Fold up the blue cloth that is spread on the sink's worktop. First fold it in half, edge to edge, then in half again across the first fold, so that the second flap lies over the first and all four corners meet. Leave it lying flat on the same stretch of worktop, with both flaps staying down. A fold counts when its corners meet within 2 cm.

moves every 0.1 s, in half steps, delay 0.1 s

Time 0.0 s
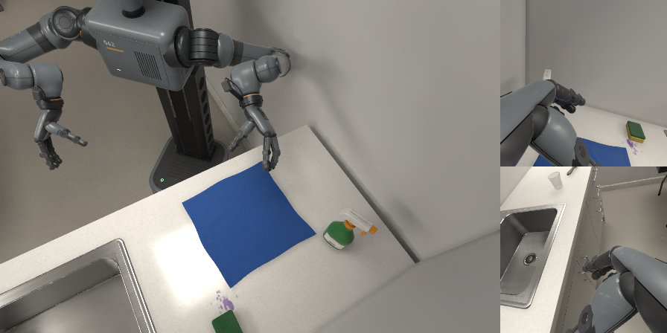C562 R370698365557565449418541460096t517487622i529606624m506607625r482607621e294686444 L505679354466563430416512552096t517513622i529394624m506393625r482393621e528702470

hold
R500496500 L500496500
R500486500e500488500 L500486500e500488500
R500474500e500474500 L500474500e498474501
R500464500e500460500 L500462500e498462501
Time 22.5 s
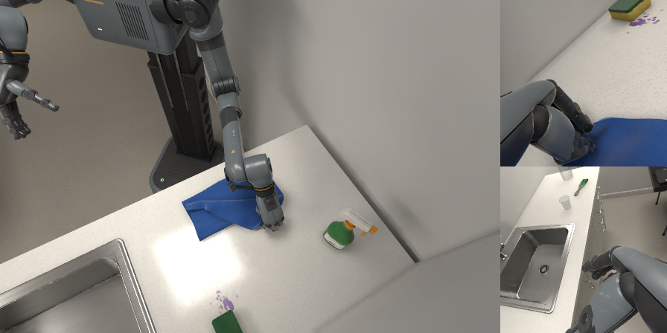C562 R370658365557565449418541460096t517487622i529606624m506607625r482607621e294646444 L519742328500600499455500589003t516467624i524447626m506447626r487452621e484700436

Lt502482494i499512495m500506496e521496511
L499504505500502500500t504469487i498520491m500510494
L499494510499506498500t506460480i498525488m500513493
L498480515498510497500e517498525
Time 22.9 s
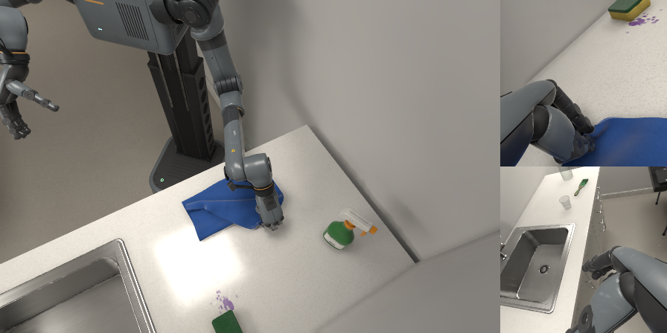C562 R370658365557565449418541460096t517487622i529606624m506607625r482607621e294646444 L519742329500600500455500589000t516466624i524449625m506449625r487453621e487700438

L497464523495514496500t506462481e521496536
L497454534494518494500t506462481
L497444546493524492500
L496436551493526492500
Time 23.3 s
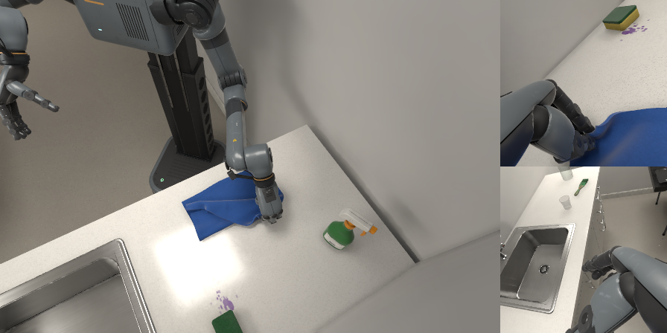C562 R370658364557565449418541460096t517487622i529606624m506607625r482607621e294646444 L519736334503600496464505593000t516465624i524449625m506449625r487453621e490699445

L495436559493526492500
L494442564493526492500
L490454569493524492500
L485468574493522492500m500512493
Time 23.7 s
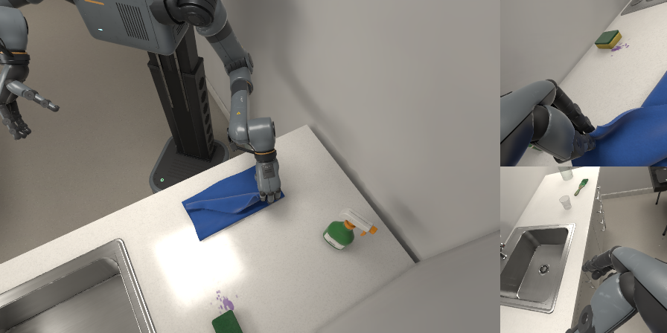C562 R370658364557565449418541460096t517487622i529606624m506607625r482607621e294646444 L518722346508599490483512598000t517465624i524449625m506449625r487453621e495695461

L480490577493522492500
L480508572494520494500
L487512545496512498500
hold
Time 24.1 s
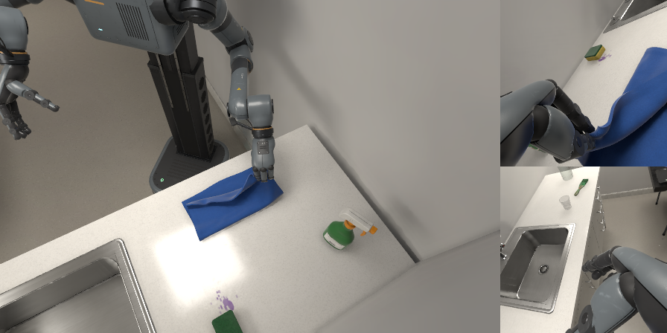C562 R370658365557565449418541460096t517487622i529606624m506607625r482607621e294646444 L514719361512598483500517599000t517464624i524449625m506449625r487453621e494688480

hold
hold
hold
hold
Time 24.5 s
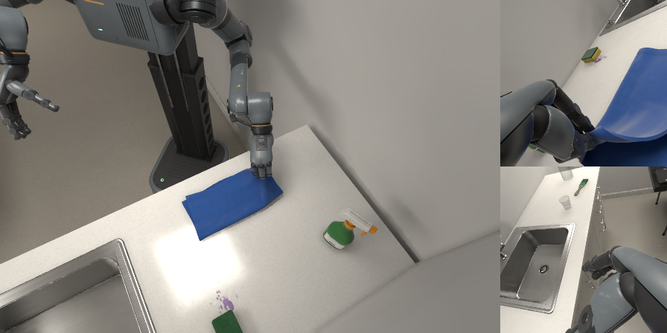C562 R370658364557565449418541460096t517487622i529606624m506607625r482607621e294646444 L514720363512598482502518598000t517464624i524449625m506449625r487453621e494687483

L500500504
hold
hold
L500500500
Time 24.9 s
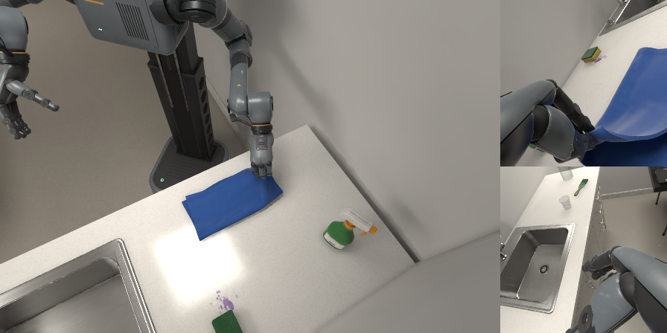C562 R370658365557565449418541460096t517487622i529606624m506607625r482607621e294646444 L514720364512598482502518598000t517464624i524449625m506449625r487453621e493686483

hold
hold
L502526520499508498500
L506552538497514495500
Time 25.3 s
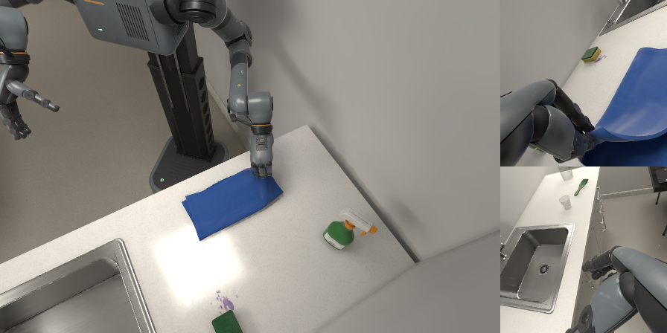C562 R370658364557565449418541460096t517487622i529606624m506607625r482607621e294646444 L514720363512598482502518598000t517464624i524449625m506449625r487453621e493686483

L512568544494514494500
L513570538495514496500t505462481
L514560527498510497500
L509542515499506498500
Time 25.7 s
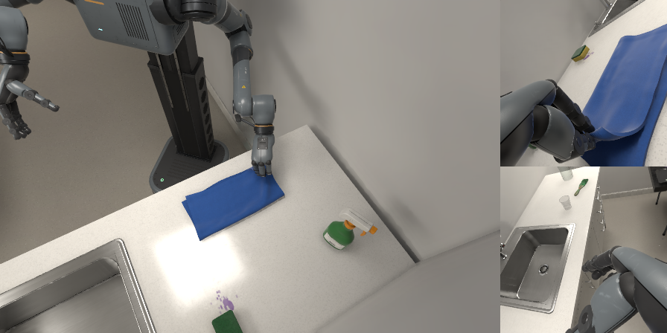C562 R370658365557565449418541460096t517487622i529606624m506607625r482607621e294646444 L516733371513597478512520597000t517464624i524448625m506449625r487453621e494680491

L504522507
hold
hold
hold
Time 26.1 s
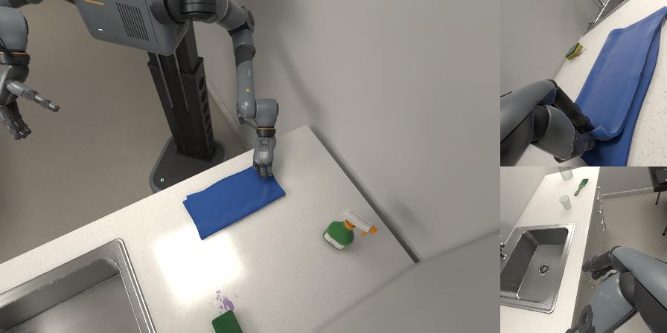C562 R370658364557565449418541460096t517487622i529606624m506607625r482607621e294646444 L517739373513596477515521597000t517464624i524448625m506449625r487453621e495679492

hold
hold
L501500497
hold
hold
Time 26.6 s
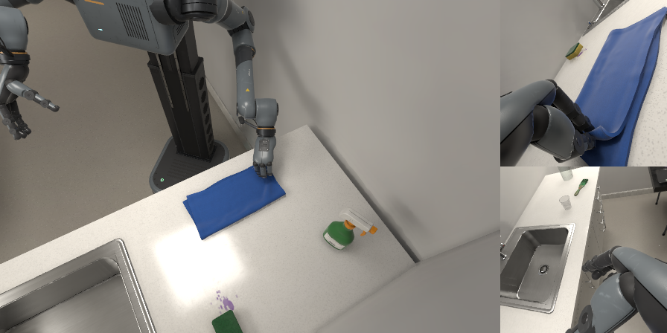C562 R370658364557565449418541460096t517487622i529606624m506607625r482607621e294646444 L517739373513597478515520597000t517464624i524448625m506449625r487453621e495679492

hold
L500500500504508491500t504467484i498521490m500509495r500497501
L497500499510514482500t502489495i500500499m500493499r499488501
L498500501513516478500t500515500i502480500m500479500r497470502
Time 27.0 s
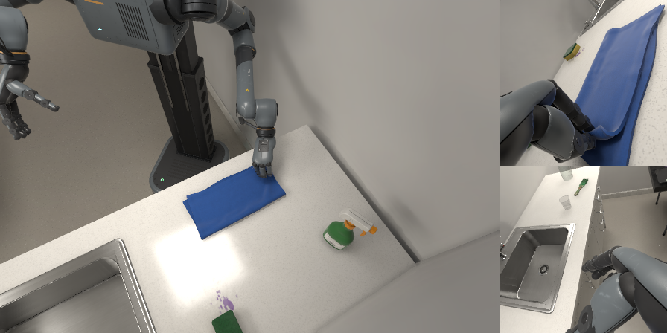C562 R370658365557565449418541460096t517487622i529606624m506607625r482607621e294646444 L517739373517596479519518597000t517464624i524448626m506449625r487451621e496679491

L498500504515514477500t500525500i503473499m500476500r497469501
L498500508515514477500t500529500i503474498m500480499r498480499
L498498513512514481500t500516500i501485499m500486500r499492498
L502500534507510489500t500504500i500496500m500493500
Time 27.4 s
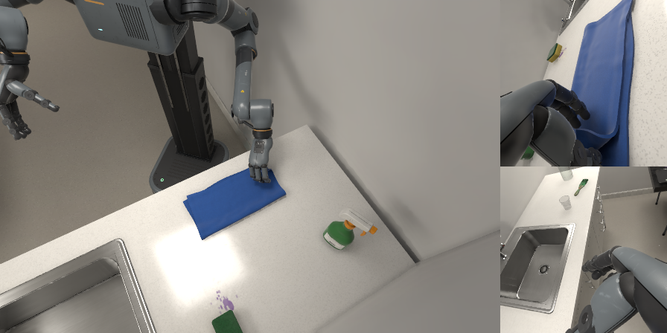C562 R370658364557565449418541460096t517487622i529606624m506607625r482607621e294646444 L517739375531594486531504595048t517487623i527421624m506424624r485420622e499678490

L507500554
L508500565
L510498564e481458546
L507490554e485458541
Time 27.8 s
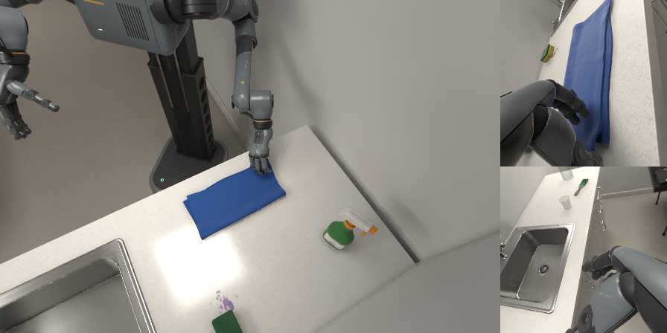C562 R370658365557565449418541460096t517487622i529606624m506607625r482607621e294646444 L519739386534593487534501594052t517488624i527419625m506419625r484419621e498671497

L504478542
L496456516500502500500
L485438490500504500500
L467444459501508502500
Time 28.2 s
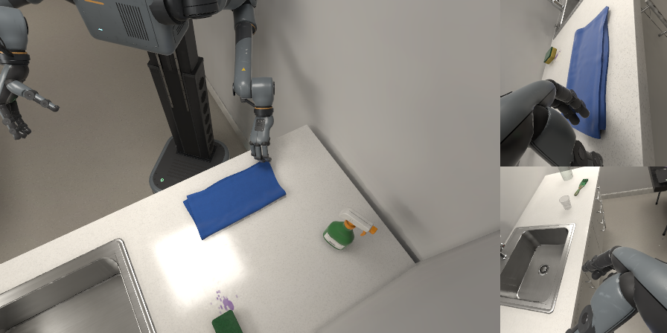C562 R370658365557565449418541460096t517487622i529606624m506607625r482607621e294646444 L519732393534593486535501594052t517488624i527419625m506419625r484419621e497663505

L452458435499512503500
L442474422499516503500
L437488421498518501500
L434496423497520502500
